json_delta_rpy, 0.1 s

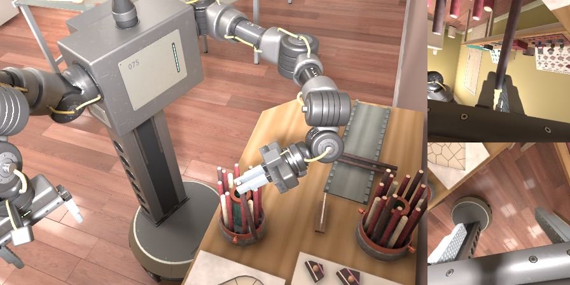R 420 -480 1248, 0 0 -100, 0 -100 0, 110. L 549 -105 1131, -50 -79 -36, 84 -54 4, 13. Base. Camera 901 -459 1813, -53 44 -73, 71 70 -10

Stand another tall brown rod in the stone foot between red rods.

{"left": {"position": {"x": -7.4, "y": -1.4, "z": -0.1}, "rotation": {"roll": -1.2, "pitch": 1.5, "yaw": 0.7}, "grip": 0.00}}
